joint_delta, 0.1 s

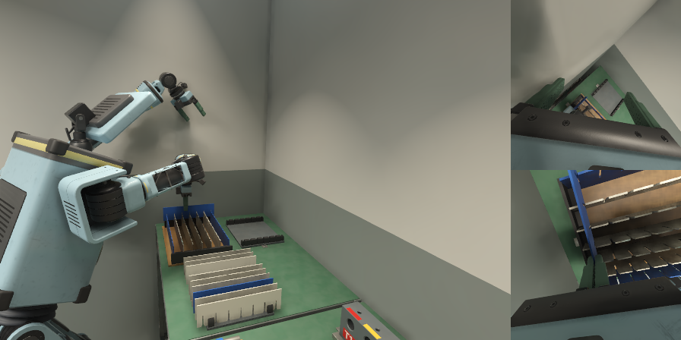R joints 122 -1 -107 61 -74 79 92, 566 28 95, 0 0 -100, -54 -84 0, 1. L joints 147 -3 -65 25 75 -91 36, 666 66 539, 61 -18 -77, 2 -97 25, 110. Torso joints 434. Base. Camera -339 -1067 580, 79 59 -20, 60 -80 3

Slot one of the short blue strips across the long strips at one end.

R480498491497489483501499 L500500500499500500500500 B500500500
